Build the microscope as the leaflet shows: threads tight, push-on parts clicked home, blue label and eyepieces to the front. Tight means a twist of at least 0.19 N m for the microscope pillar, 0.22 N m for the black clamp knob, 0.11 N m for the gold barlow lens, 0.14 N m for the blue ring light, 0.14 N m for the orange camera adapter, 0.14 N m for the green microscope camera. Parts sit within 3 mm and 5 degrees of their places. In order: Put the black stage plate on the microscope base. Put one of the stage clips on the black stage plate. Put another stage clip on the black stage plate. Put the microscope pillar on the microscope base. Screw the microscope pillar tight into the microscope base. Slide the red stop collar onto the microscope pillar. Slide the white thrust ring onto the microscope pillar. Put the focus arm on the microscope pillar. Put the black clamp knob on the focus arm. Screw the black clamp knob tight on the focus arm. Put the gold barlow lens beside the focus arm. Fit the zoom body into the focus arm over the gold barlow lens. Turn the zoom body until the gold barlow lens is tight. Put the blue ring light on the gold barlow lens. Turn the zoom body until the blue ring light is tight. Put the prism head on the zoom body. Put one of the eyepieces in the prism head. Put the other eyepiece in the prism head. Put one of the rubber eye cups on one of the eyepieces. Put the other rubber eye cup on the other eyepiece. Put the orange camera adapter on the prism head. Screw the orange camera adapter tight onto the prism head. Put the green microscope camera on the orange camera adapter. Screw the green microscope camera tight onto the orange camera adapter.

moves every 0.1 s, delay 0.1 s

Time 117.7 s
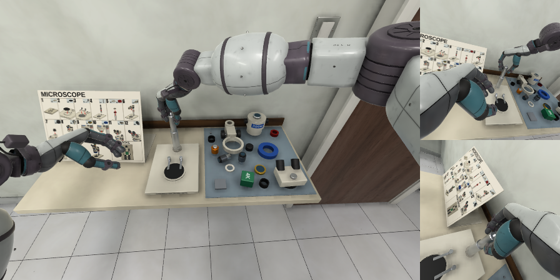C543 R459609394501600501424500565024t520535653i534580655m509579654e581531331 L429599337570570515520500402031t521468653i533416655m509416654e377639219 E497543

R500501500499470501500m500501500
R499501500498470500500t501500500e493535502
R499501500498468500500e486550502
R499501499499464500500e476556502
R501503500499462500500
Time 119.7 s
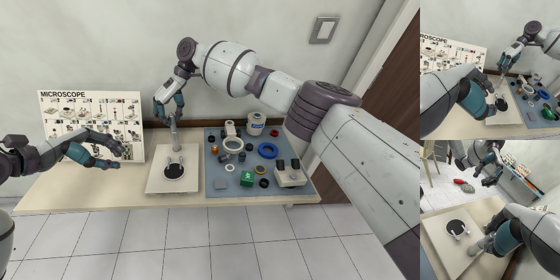C543 R459609394500600500412500452018t521538654i534577655m509577654e558558333 L429599337570570515520500402031t521468653i533416655m509416654e377638219 E497543

R500501500500519500500t501504499i500497499m500499499e524500498
R501500500500529501500t501513497i499494498m500497497e538494496
R501500500501538501500t502520495i499490497m500495496
R501500500501539501500t503521494i498489497m499493497e540486495
R501500500501536501500
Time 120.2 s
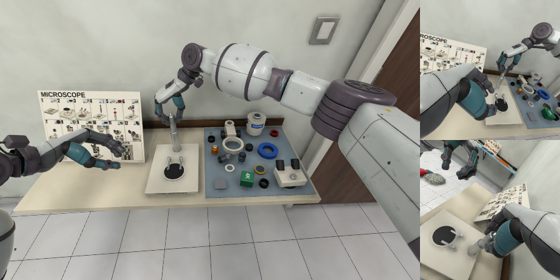C543 R459610394501600500400501499015t520540653i534576654m509575653e572556332 L429600337570570515520500402031t521468653i533416655m509416654e377639219 E497543

R500500500501535501500
R500499500501534501500m500494498e518477497
R500499501501532501500t504519494e509471499
R500500501501531501500
R499500500501532501500
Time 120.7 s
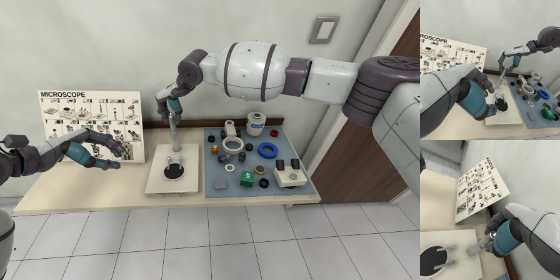C543 R459610394500600500419500558014t521540653i534576655m508574653e583544330 L429599337570570515520500402031t521468653i533416655m509416654e377639219 E497543

R499500501500535500500e492489502
R499500501500536500500
R499500500501539499500
R499500500501544499500e468495507
R499500500500548499500
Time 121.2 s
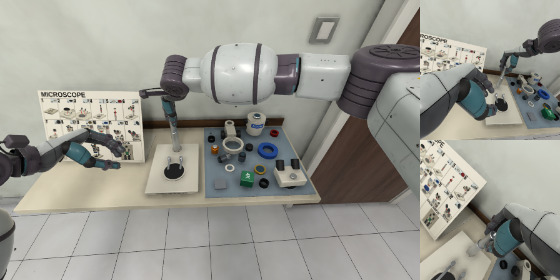C543 R459610394499600500473500596014t520540653i534576655m508573653e578540332 L429600337570570515520500402031t521468653i533416655m509416654e377639219 E497543

R499500500500550499500e452499507
R498500500500551498500
R498500500500551498500e444506503
R499500499500539498500
R499500499500520498500
